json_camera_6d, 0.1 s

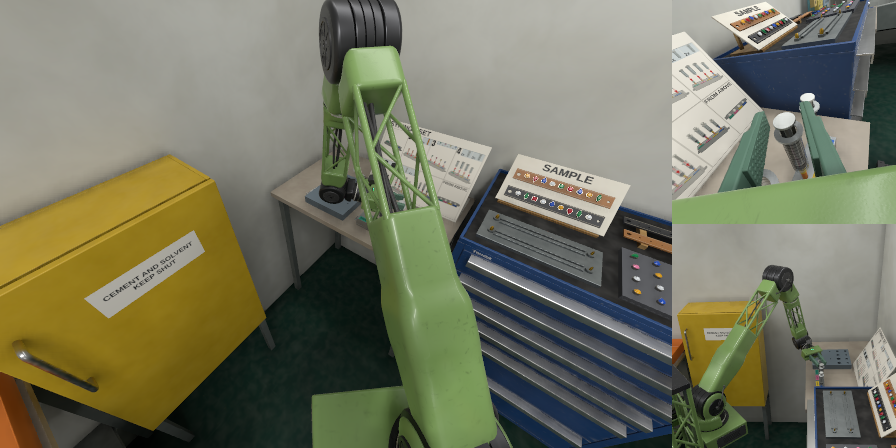R 227 -72 901, 97 22 4, -12 69 -71, 35. Base. Head -5 44. Camera 741, 0 -72 -69
{"arm": {"position": [0.227, -0.072, 0.901], "rotation": [0.185, -0.688, -0.702, -0.125, 0.692, -0.711], "gripper": 0.035}, "base": [0.000, 0.000, 0.000], "head": [-0.090, 0.768]}

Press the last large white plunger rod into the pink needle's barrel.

{"arm": {"position": [0.222, -0.085, 0.891], "rotation": [0.192, -0.653, -0.733, -0.142, 0.720, -0.679], "gripper": 0.035}, "base": [0.000, 0.000, 0.000], "head": [-0.091, 0.768]}
